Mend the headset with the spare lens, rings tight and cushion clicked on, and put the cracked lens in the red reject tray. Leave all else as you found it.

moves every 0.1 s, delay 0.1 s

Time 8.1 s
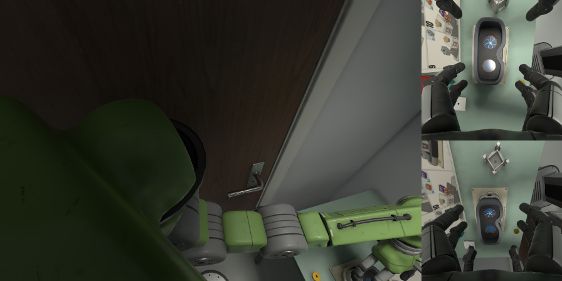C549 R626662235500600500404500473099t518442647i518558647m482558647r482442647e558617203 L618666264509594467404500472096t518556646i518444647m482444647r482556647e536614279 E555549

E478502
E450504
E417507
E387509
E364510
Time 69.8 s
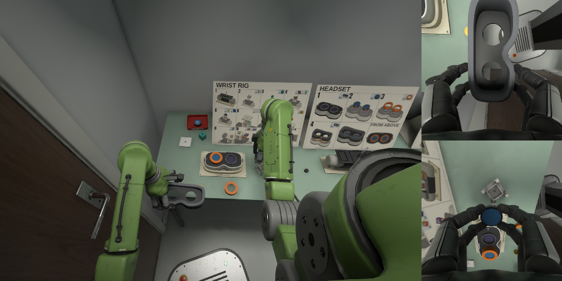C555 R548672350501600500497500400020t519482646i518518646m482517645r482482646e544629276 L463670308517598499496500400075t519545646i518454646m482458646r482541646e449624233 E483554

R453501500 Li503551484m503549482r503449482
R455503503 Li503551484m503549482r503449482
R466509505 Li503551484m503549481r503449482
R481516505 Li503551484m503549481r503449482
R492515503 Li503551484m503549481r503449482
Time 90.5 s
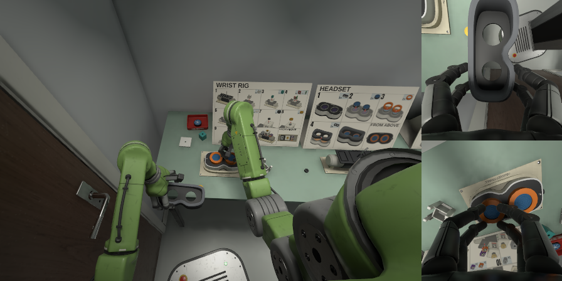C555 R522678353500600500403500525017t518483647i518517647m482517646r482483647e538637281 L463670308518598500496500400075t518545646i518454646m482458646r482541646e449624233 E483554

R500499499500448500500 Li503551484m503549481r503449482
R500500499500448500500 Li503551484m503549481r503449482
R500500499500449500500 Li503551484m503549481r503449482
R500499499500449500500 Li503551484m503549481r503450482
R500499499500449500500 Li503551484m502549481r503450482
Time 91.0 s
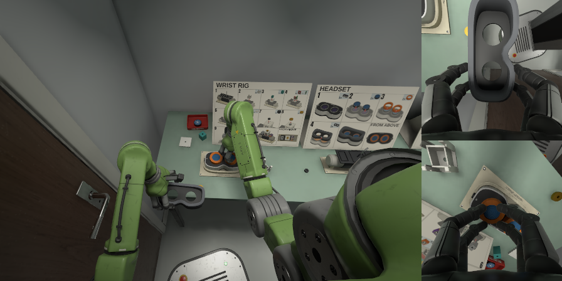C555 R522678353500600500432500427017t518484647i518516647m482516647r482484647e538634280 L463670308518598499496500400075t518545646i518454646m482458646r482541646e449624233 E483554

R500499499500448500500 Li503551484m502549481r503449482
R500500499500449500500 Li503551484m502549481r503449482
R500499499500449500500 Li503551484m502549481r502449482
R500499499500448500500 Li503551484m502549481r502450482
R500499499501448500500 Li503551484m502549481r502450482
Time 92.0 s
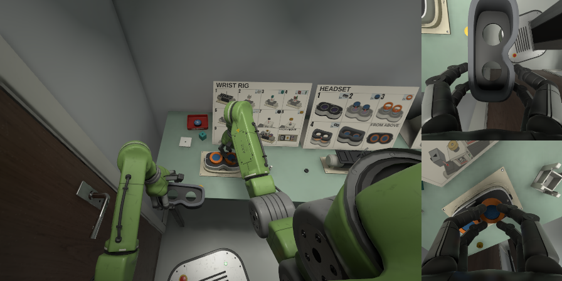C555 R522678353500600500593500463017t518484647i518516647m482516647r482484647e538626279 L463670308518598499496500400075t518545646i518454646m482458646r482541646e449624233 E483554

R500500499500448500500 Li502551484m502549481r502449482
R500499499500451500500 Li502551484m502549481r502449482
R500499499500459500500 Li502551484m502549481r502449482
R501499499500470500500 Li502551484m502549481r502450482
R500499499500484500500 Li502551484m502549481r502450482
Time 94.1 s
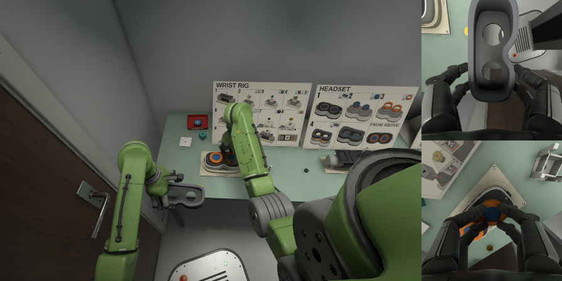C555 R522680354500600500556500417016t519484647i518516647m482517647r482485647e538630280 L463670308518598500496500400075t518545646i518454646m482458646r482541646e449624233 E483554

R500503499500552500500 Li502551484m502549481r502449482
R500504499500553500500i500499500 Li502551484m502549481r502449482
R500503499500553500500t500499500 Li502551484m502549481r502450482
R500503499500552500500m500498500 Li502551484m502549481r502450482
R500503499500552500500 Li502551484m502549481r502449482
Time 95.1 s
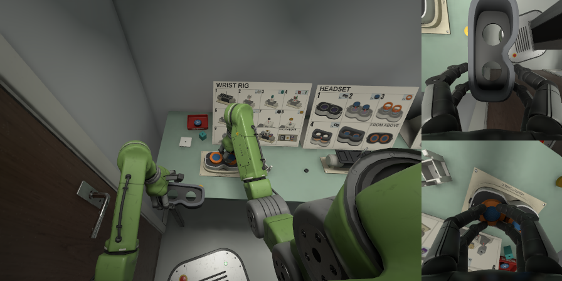C555 R522680354500600501405500470016t518484647i518515647m482516647r482484647e538636280 L463670308518598500496500400075t518545646i518454646m482458646r482541646e449624233 E483554

R500503499500552500500i500501500 Li502551484m502549481r502449482
R501503499500550500500 Li502551484m502549481r502449482
R501503499499542500500t500501499m500500499 Lt500468493i502551484m502549481r502450482
R500503498499531500500r500499499 Li502551484m502549481r502450482
R500503498500517500500r500499500 Li502551484m502549481r502449482
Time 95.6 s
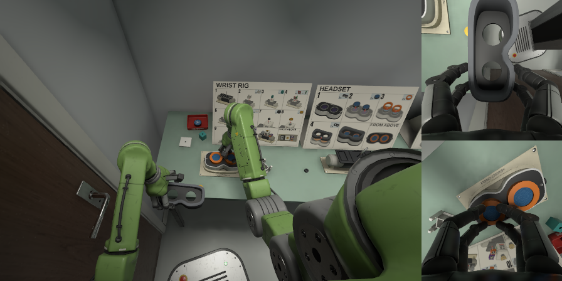C555 R522680354500600500417500556017t518483647i518516647m482515647r482485647e538639282 L463670308518598500496500400075t518545646i518454646m482458646r482541646e449624233 E483554

Rt501501500 Li502551484m502549482r502449482
R500502498m500501501 Li502551484m502549482r502449482
Ri500503501r500498501 Li502551484m502549481r502449482
R500500498t500495501i500509501m500506501r500492501 Li502551484m502549481r502449482
R500495498t500488501i500516501m500514501r500485501 Li502551484m502549481r502449482
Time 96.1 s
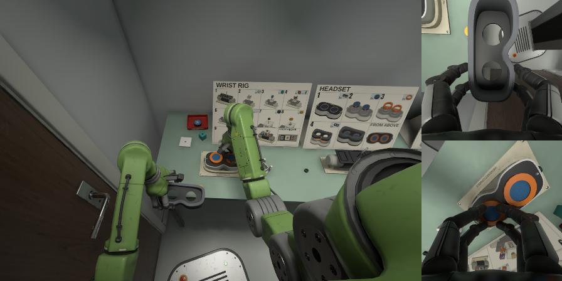C555 R522680354500600500426500568014t519484646i518515646m482515646r482485646e538639281 L463670308518598500496500400075t519545646i518454646m482458646r482541646e449624233 E483554

R500491499500496500500t500483500i500523500m500522500r500478500 Li502551484m502549482r502449482
R500493499500484500500t500486500i500516500m500517500r500484500 Li502551484m502549482r502449482
R500497498500471500500i500507500m500508500r500492500 Li502551484m502549481r502449482
R500499499500459500500r500499500 Li502551484m502549481r502449482
R500499499500451500500 Li502551484m502549481r502449482
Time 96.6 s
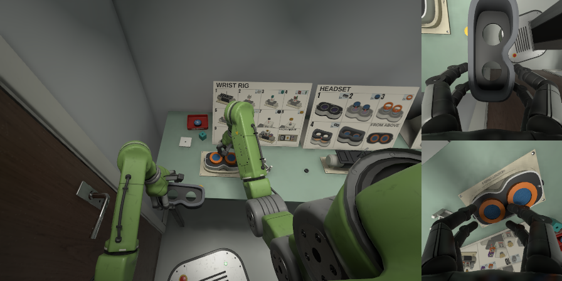C555 R522678353500600500409500541054t519466647i518536647m482535647r482464647e538638281 L463670308518598499496500400075t519545646i518454646m482458646r482541646e449624233 E483554

R500499499500448500500i500499500 Li502551484m502549482r502449482
R500499499500447500500 Li502551484m502549482r502449482
R500500499500447500500 Li502551484m502549481r502449482
R499499499500447500500 Li502551484m502549481r502449482
R500499499501447500500 Li502551484m502549481r502449482
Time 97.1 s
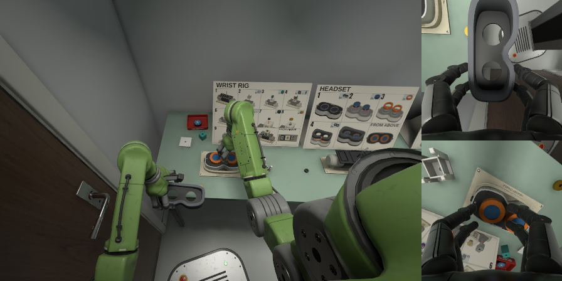C555 R522678353500600500415500447053t519466647i518535647m482535647r482465647e538634280 L463670308518598499496500400075t519545646i518454646m482458646r482541646e449624233 E483554

R500499499501447500500 Li502551484m502549481r502449482
R500500499500447500500 Li502551484m502549481r502449482
R500499499500447500500 Li502551484m502549482r502449482
R501499499500447500500 Li502551484m502549482r502449482
R500499499500450500500 Li502551484m502549481r502449482
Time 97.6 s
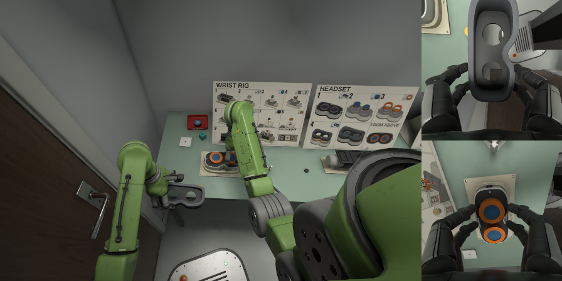C555 R522678353500600500499500400053t519466647i518535647m482535647r482465647e538631280 L463670308518598499496500400075t519545646i518454646m482458646r482541646e449624233 E483554

R500500499501458500500 Li502551484m502549481r502449482
R500500499501469500500 Li502551484m502549481r502449482
R500499499500484500500 Li502551484m502549481r502449482
Li502551484m502549481r502449482
Li502551484m502549481r502449482
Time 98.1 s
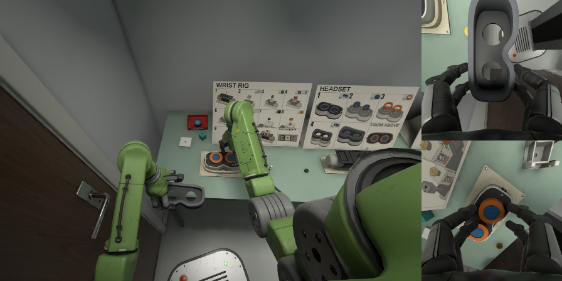C555 R522678353500600500554500416053t519466647i518535647m482535647r482465647e538629279 L463670308518598500496500400075t519545646i518454646m482458646r482541646e449624233 E483554

Li502551484m502549481r502449482
R500501499 Li502551484m502549481r502449482
R500506499 Li502551484m502549481r502449482
R500510499 Li502551484m502549482r502449482
R500512499 Li502551484m502549482r502449482
R500511499 Li502551484m502549481r502449482
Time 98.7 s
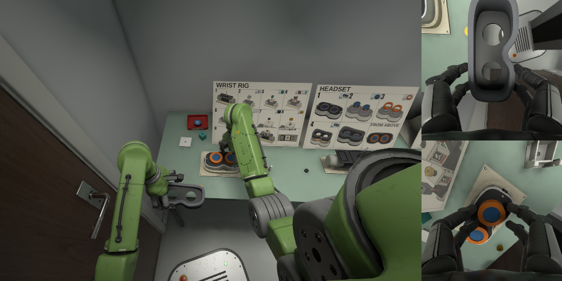C555 R522681353500600500553500415053t519466647i518535647m482535647r482465647e538630279 L463670308518598500496500400075t519545646i518454646m482458646r482541646e449624233 E483554

R500506499 Li502551484m502549481r502449482
Li502551484m502549481r502449482
Li502551484m502549481r502449482
Li502551484m502549481r502449482
Rt500504500i500496500m500496500r500504500 Li502551484m502549481r502449482
Rt500510500i500490500m500490500r500510500 Li502551484m502549481r502449482
Rt500502499i500497499m500496499r500503499 Li502551484m502549481r502449482
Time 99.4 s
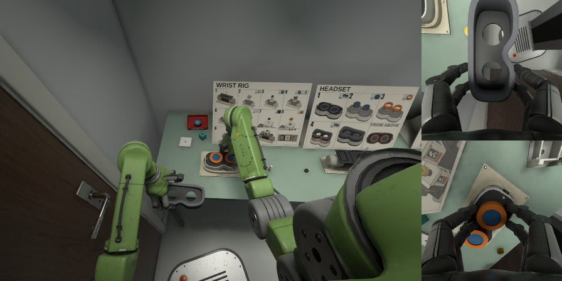C555 R522683353500600500553500415050t519468647i518533647m482533647r482466647e538631279 L463670308518598499496500400075t519545646i518454646m482458646r482541646e449624233 E483554

Rt500509498i500487497m500486497r500513497 Li502551484m502549481r502449482
Rt500516495i500477493m500476492r500523493 Li502551484m502549481r502449482
Rt500524492i500467488m500467487r500533488 Li502551484m502549481r502449482
Ri500469488 Li502551484m502549482r502449482
Li502551484m502549482r502449482
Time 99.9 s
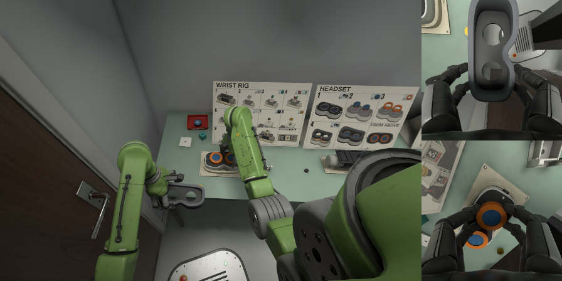C555 R522684353500600500553500415037t519474646i518527646m482527646r482473646e538631278 L463670308518598499496500400075t519545646i518454646m482458646r482541646e449624233 E483554

Li502551484m502549481r502449482
Li502551484m502549481r502449482
Li502551484m502549481r502449482
Li502551484m502549481r502449482
Li502551484m502549481r502449482
R500498499 Li502551484m502549481r502449482
Li502551484m502549481r502449482
Li502551484m502549481r502449482
Li502551484m502549481r502449482
Li502551484m502549481r502449482
Li502551484m502549482r502449482
R500498499500503500500 Li502551484m502549482r502449482
R500498499500507500500 Li502551484m502549481r502449482
R500498499501510500500t499517494i501476491m501475491r501525491 Li502551484m502549481r502449482
R500498499501511500500t499514496i501479493m501478493r501522493 Li502551484m502549481r502449482
R500498500500512500500t499517494i501475491m501475491r501525491 Li502551484m502549481r502449482
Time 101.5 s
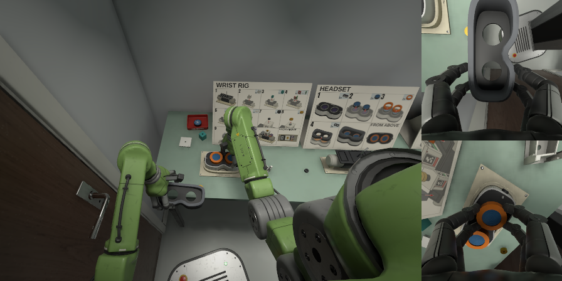C555 R522684353500600500543500410037t519473646i518527646m482527646r482473646e538631278 L463670308518598499496500400075t519545646i518454646m482458646r482541646e449624233 E483554

R500498500500512500500t499520493i501472489m501471489r501529489 Li502551484m502549481r502449482
R500499499500512500500t499521492i501470488m501469488r501530488 Li502551484m502549481r502449482
R500499499500512500500i501470488m501469488r501530488 Li502551484m502549481r502449482
R500499500500511500500i501470488m501469488r501530488 Li502551484m502549481r502449482
R500498500501511500500i501470488r501530488 Li502551484m502549481r502449482
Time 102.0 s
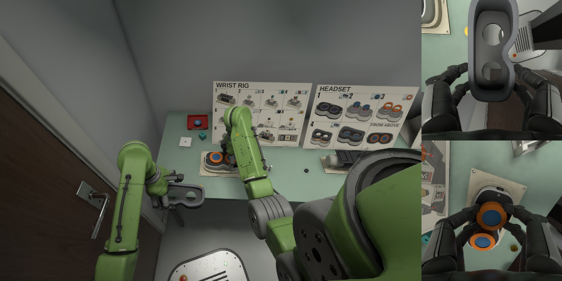C555 R522683353500600500525500403037t519474646i518527646m482527646r482473646e538632279 L463670308518598499496500400075t519545646i518454646m482458646r482541646e449624233 E483554

R500498499501512500500 Li502551484m502549481r502449482
R500498499500512500500 Li502551484m502549482r502449482
R500499500500512500500 Li502551484m502549482r502449482
R500499500500512500500 Li502551484m502549481r502449482
R500499499500500500500 Li502551484m502549481r502449482
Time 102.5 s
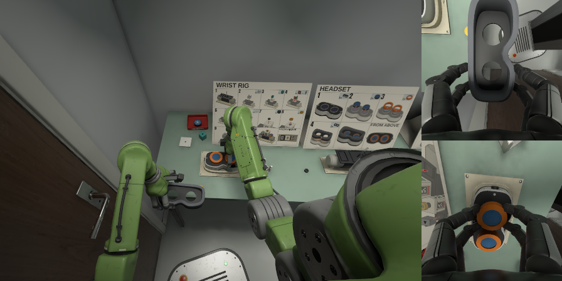C555 R522684353500600500504500400037t518474646i518527646m482527646r482474646e538633279 L463670308518598500496500400075t519545646i518454646m482458646r482541646e449624233 E483554

Li502551484m502549481r502449482
Li502551484m502549481r502449482
Li502551484m502549481r502449482
Li502551484m502549481r502449482
Li502551484m502549481r502449482
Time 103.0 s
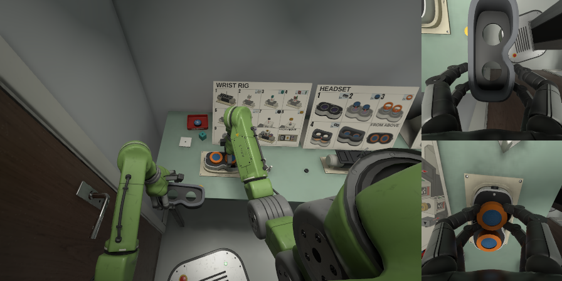C555 R522684353500600500506500400037t518474646i518527646m482527646r482474646e538633279 L463670308518598499496500400075t519545646i518454646m482458646r482541646e449624233 E483554

R500499499500502500500 Li502551484m502549481r502449482
R500499499500505500500 Li502551484m502549481r502449482
Li502551484m502549481r502449482
Li502551484m502549481r502449482
Li502551484m502549482r502449482
Li502551484m502549482r502449482
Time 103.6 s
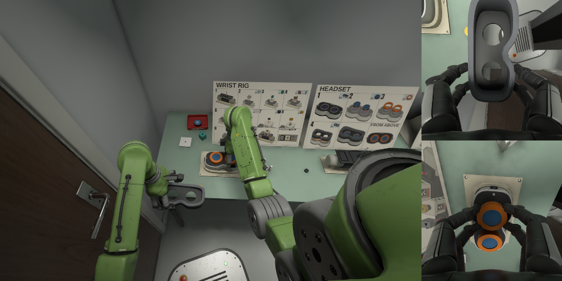C555 R522684353500600499504499400037t518474646i518527646m482527646r482474646e538633279 L463670308518598499496500400075t519545646i518454646m482458646r482541646e449624233 E483554

Rt500519494i500473490m500472489r500526491 Li502551484m502549481r502449482
Rt500509498i500487497m500487497r500512497 Li502551484m502549481r502449482
Rt500499500i500500501m500500501r500500501 Li502551484m502549481r502449482
Ri500501500m500501500r500499500 Li502551484m502549481r502449482
R500499499500503500500t500499500i500501500m500501500r500499500 Li502551484m502549481r502449482
Rt500499499i500502499m500501499r500498499 Li502551484m502549481r502449482
Rt500498500i500502500m500502500r500498500 Li502551484m502549481r502449482
Rt500497499i500502499r500497499 Li502551484m502549481r502449482
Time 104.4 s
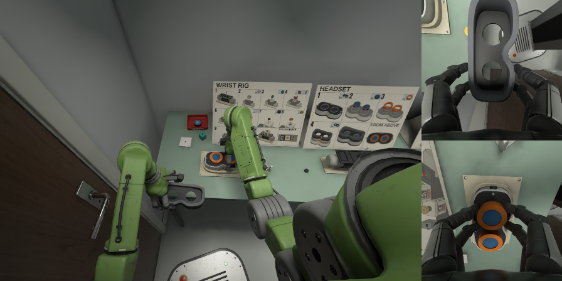C555 R522684353500600499502499400044t518470646i518530646m482531646r482471646e538633279 L463670308518598499496500400075t519545646i518454646m482458646r482541646e449624233 E483554

Rt500498500m500502500r500498500 Li502551484m502549481r502449482
R500492499i500501500 Li502551484m502549481r502449482
R500481499t500499501i500501501r500499501 Li502551484m502549482r502449482
R500482499i500501501r500499501 Li502551484m502549482r502449482
Li502551484m502549481r502449482
Ri500501500r500499500 Li502551484m502549481r502449482
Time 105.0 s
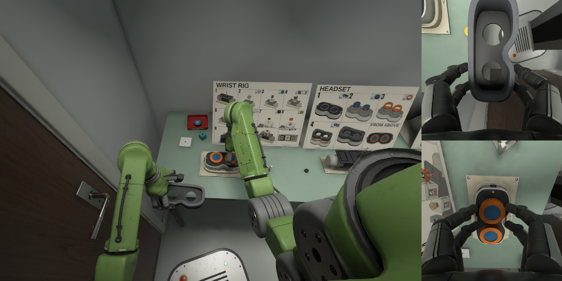C555 R522678353500600500501500400049t518468646i518532647m482533646r482468647e538631280 L463670308518598499496500400075t519545646i518454646m482458646r482541646e449624233 E483554

Li502551484m502549481r502449482
Li502551484m502549481r502449482
Li502551484m502549481r502449482
Li502551484m502549481r502449482
R500500499 Li502551484m502549481r502449482
Li502551484m502549481r502449482
Li502551484m502549481r502449482
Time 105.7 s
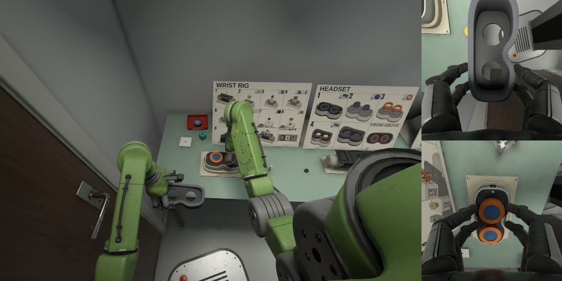C555 R522678353500600499501499400049t518468646i518533647m482533646r482467646e538631280 L463670308518598500496500400075t519545646i518454646m482458646r482541646e449624233 E483554

Li502551484m502549481r502449482
Li502551484m502549481r502449482
R500494499t500504500i500496500m500496500r500504500 Li502551484m502549482r502449482
R501479499t500509500i500491500m500491500r500509500 Li502551484m502549482r502449482
R507467499t500512500i500488500m500488500r500512500 L502499503i502551484m502549481r502449482
R523463498501502500500t500511500i500488500m500488500r500512500 L510499515500500498500i502551484m502549481r502449482
R535468498500503500500t500504499i500493498m500494498r500506498 L518498527500500497500i502551484m502549481r502449482
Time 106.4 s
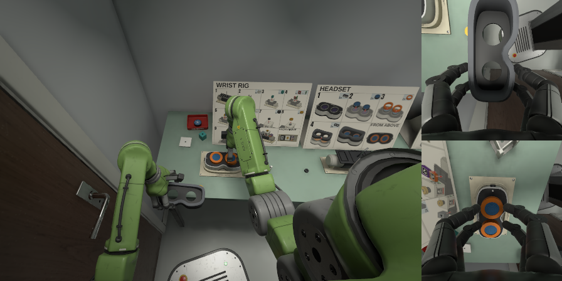C555 R524670353500600500501500400035t518475646i518526647m482526647r482474647e538627280 L464670309518598499496500400075t519545646i518454646m482458646r482541646e450624233 E483554

R535477499500503500500t500500501i500499500m500499500r500501500 L522497535500499497500i502551484m502549481r502449482
R529486499500503500500t500501500i500498500m500498500r500502500 L524497539501499496500i502551484m502549481r502449482
R517493499t500510497i500487496m500487496r500513496e504488499 L525498539501499496500i502551484m502549481r502449482e503499520
R507496499t500502500i500498501m500498501r500502501e502491500 L525498539501499496500i502551484m502549481r502449482e508495538
Rt500506498i500493498m500493498r500507498 L524497539500499496500i502551484m502549481r502449482e508492541
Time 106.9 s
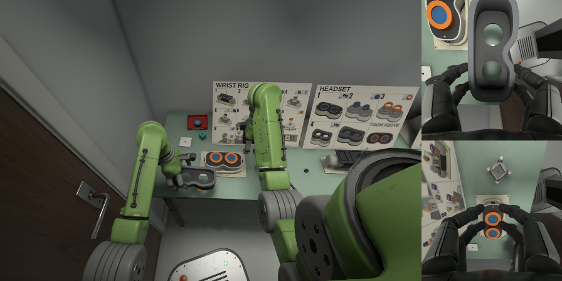C555 R538660353499600501496501400019t518483646i518517646m482517646r482483646e542620279 L475670327524597499497500400075t519545646i518454646m482458646r482541646e452622251 E483554

Rt500496501i500505502m500505502r500495502 L524497538501499496500i502551484m502549481r502449482e509491539
Rt500497501i500504501m500504501 L525497538501499496500i502551484m502549482r502449482
L528498535501499496500i502551484m502549482r502449482
L534501527i502551484m502549481r502449482
L536506517502500499500i502551484m502549481r502449482
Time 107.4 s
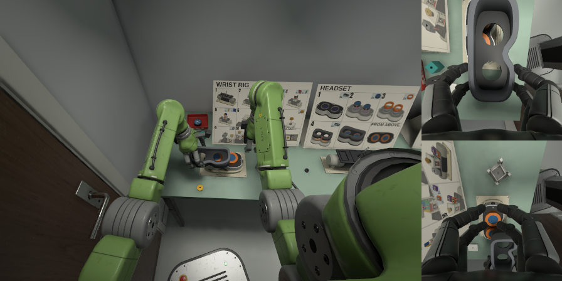C555 R539658353500600501496501400019t518482646i518517646m482517646r482483646e542619279 L490668348530595498498499400075t519545646i518454646m482458646r482541646e458614273 E483554

L528513509502500499500i502551484m502549481r502449482
R500499498 L517516504i502551484m502549481r502449482
L507511501i502551484m502549481r502449482
L502505499i502551484m502549482r502449482
L500501499i502551484m502549482r502449482
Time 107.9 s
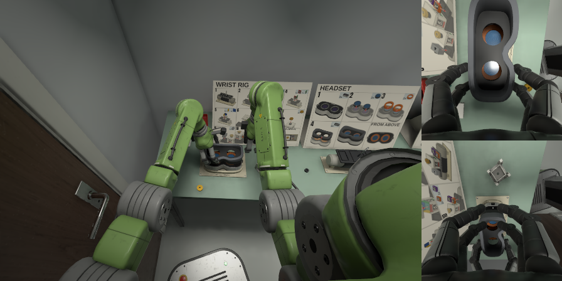C555 R539658353500600501496501400020t518482646i518518646m482518646r482483646e542619278 L502674354531595499498500400075t519545646i518454646m482458646r482541646e463613279 E483554

Li502551484m502549481r502449482
Li502551484m502549481r502449482
Li502551484m502549481r502449482
Li502551484m502549481r502449482
Li502551484m502549482r502449482
Li502551484m502549482r502449482
Li502551484m502549481r502449482
R499499498 Li502551484m502549481r502449482
Li502551484m502549481r502449482
Li502551484m502549481r502449482
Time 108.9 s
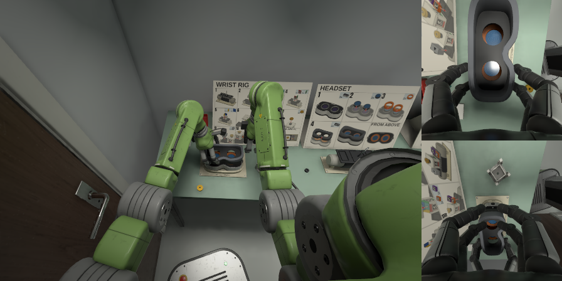C555 R539658352500600501496501400020t518482646i518518646m482518646r482483646e542619278 L502675354531595500498500400075t519545646i518454646m482458646r482541646e463614279 E483554

Li502551484m502549481r502449482
Li502551484m502549482r502449482
R498499499 Li502551484m502549482r502449482
R493502498500501500500 L500501499i502551484m502549481r502449482
R485508498 L500503498500501499500i502551484m502549481r502449482
R480511499500502500500 L500505498500502499500i502551484m502549481r502449482
R479511499 L500505499500502499500i502551484m502549481r502449482
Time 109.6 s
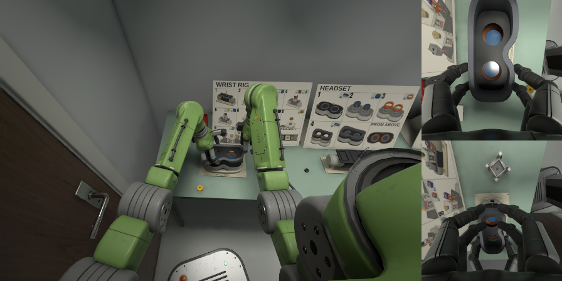C555 R535661352500600500495500400020t518482646i518518646m482518646r482483646e541620278 L503676354532595499497500400075t519545646i518454646m482458646r482541646e463614279 E483554

R483513498500501500500 L500504499i502551484m502549481r502449482
R488516498500501500500 L500504499501501499500i502551484m502549482r502449482
R493515499 L500505498i502551484m502549482r502449482
R497512499 L499505498i502551484m502549481r502449482
R499507498 L499503499i502551484m502549481r502449482
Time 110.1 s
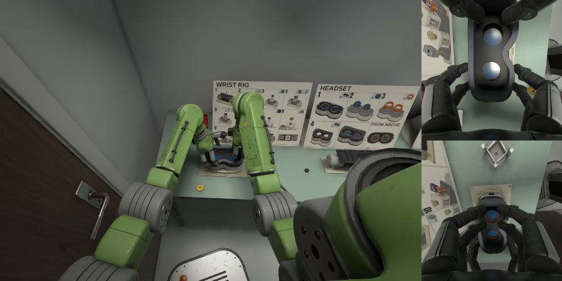C555 R528669352500600500493500400020t518482646i518518646m482518646r482482646e539626278 L503679353533594499495501400075t519545646i518454646m482458646r482541646e463615279 E483554

Li502551484m502549481r502449482
Li502551484m502549481r502449482
Li502551484m502549481r502449482
Li502551484m502549481r502449482
R500501499 L499500498i502551484m502549482r502449482
R500504499 L500501498i502551484m502549482r502449482
R500504499 L500502499i502551484m502549481r502449482
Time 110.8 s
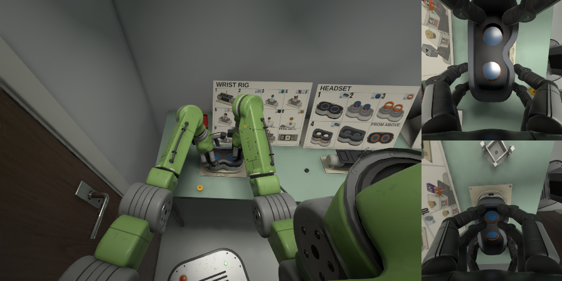C555 R528671352500600500493500400020t518482646i518518646m482518646r482482646e540627278 L503680354533594499495501400075t519544646i518454646m482458646r482541646e463615279 E483554

R500503499 L500503499i502551484m502549481r502449482
R500504498 L499504499i503551484m502549481r502450482
R500506499 L499505499500500500500i503551484m502549482r502449482
R500506499 L500506499i503551484m502549482r502449482
R499506499i500500501 Li503551484m502549482r502449482
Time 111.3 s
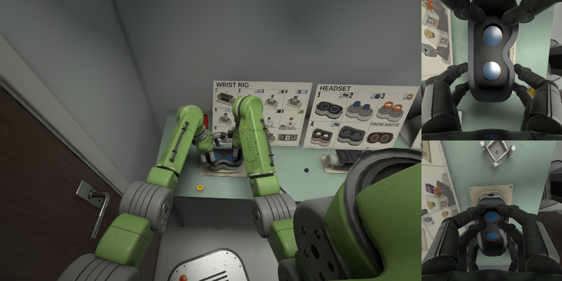C555 R528672353500600501493501400020t518482646i518518646m482518646r482482646e539627279 L503681355533594499495500400075t519545646i518454646m482459646r482541646e463615281 E483554

L500506498i503551484m502549481r502450482
R500506498 Li503551484m502549482r502450482
Ri500501502 Li503551484m502549482r502449482
Li503551484m502549482r502449482
Li503551484m502549482r503449482
Li503551484m502549482r503449482
Ri500501502 Lt499471495i502547487m502545485r502454485
R500502498 L500503498t500487499i501522498m501522497r501478497
R501497498t500501501 L500498498t500501500i500500501m500500501r500500501
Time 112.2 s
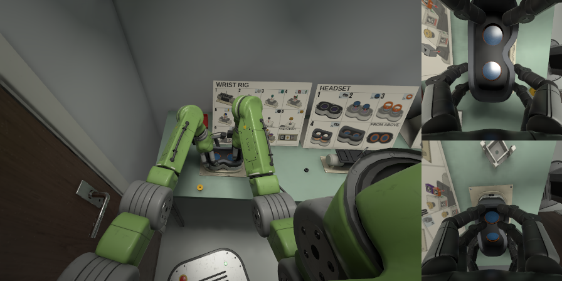C555 R528672353501600500493500400020t518481647i518517646m482518646r482482646e539627280 L503681355533594499495500400075t519545646i518454646m482458646r482541646e463615282 E483554

R501491499i500502502 L500497498i500499500m500499500r500501500
R501487498 Lt500501500i500499500m500499500r500501500
R501485497t500500499i500500499 Lt500501500i500499500m500499500r500501500
R501485497 Lt500503500i500497500m500497500r500503500
R500490498 Lt500509500i500491500m500488500r500512500
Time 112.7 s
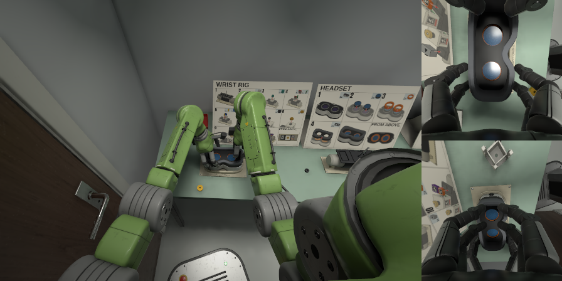C555 R529666352500600500493500400020t518483647i518518647m482518646r482482646e540625278 L503680354533594499495500400081t519548646i518450647m482455647r482544647e463615279 E483554

R500496499 L499499499t500508500i500489499m500487499
R499499500 Lt500505500i500494500m500491500r500508500
Li500501500m500498500
hold
hold
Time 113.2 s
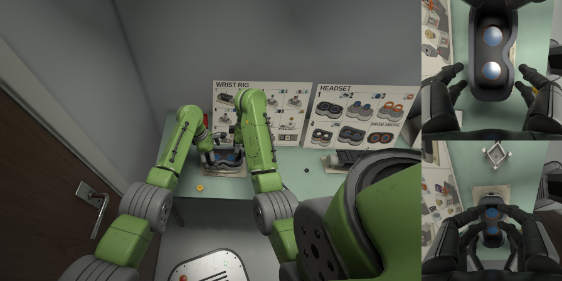C555 R529665352500600500493500400020t518482646i518518647m482518646r482482646e540623279 L503680354533594499495500400096t519555646i518444647m482444647r482555647e463615279 E483554

R513494498t500495501i500504500m500505501r500495501 L499485498
R527488498t500490501i500510500m500510501r500490501 L498470498
R536485497t500485500i500515500m500515500r500485500 L490462496
R540484497t500484500i500517500m500516500r500483500e510484498 L480461493e496494499
R536485498i500512500 L470465491
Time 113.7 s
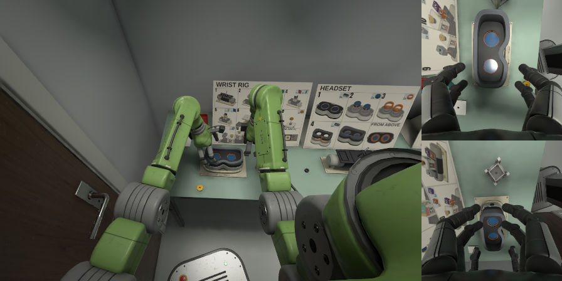C555 R543660352499600500493500400048t518468647i518531647m482531647r482469647e543619278 L499666352533595499495501400095t519555646i518445647m482445647r482555647e461613278 E483554

R528488498m500507500 L463472489
R515493498 L465480489
L472484492
R500500499 L484491495
L494496498
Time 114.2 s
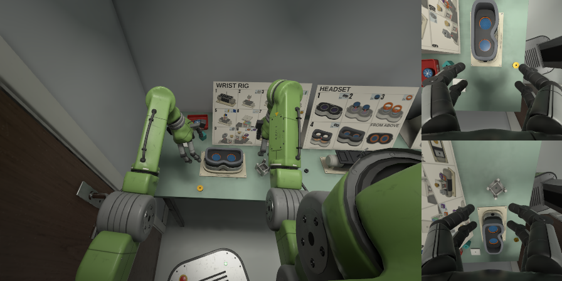C555 R552657352500600500493500400060t518462647i518538647m482538647r482462647e546617278 L484656348533594499495501400095t519555646i518445647m482445647r482555647e455611273 E483554

R500499499
hold
hold
hold
hold
